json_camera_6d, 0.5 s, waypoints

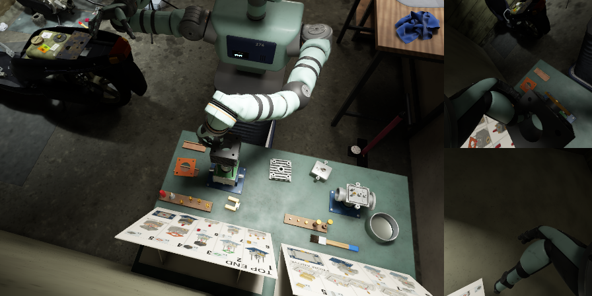R -300 -315 732, 27 94 -22, -86 13 -50, 81, tips 13 -10 103, 18 89 104, 3 90 105. L -18 -16 801, 35 50 79, 91 3 -42, 17, tips 13 -25 104, 18 -55 105, 3 -55 105. Base. Camera 969, -1 -46 -89
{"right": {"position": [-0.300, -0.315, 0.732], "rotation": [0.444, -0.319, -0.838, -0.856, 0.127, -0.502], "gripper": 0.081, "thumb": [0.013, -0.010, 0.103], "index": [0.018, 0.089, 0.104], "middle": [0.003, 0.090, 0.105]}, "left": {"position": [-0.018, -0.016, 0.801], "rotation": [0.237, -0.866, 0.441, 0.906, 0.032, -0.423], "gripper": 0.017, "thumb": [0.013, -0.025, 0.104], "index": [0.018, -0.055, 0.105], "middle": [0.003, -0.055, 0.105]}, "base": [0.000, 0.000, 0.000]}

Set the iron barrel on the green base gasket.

{"right": {"position": [-0.299, -0.316, 0.732], "rotation": [0.445, -0.320, -0.837, -0.855, 0.126, -0.502], "gripper": 0.081, "thumb": [0.013, -0.010, 0.103], "index": [0.018, 0.089, 0.104], "middle": [0.003, 0.090, 0.105]}, "left": {"position": [-0.016, -0.014, 0.809], "rotation": [0.255, -0.850, 0.461, 0.903, 0.039, -0.428], "gripper": 0.002, "thumb": [0.016, -0.053, 0.092], "index": [0.017, -0.034, 0.097], "middle": [0.004, -0.045, 0.101]}, "base": [0.000, 0.000, 0.000]}
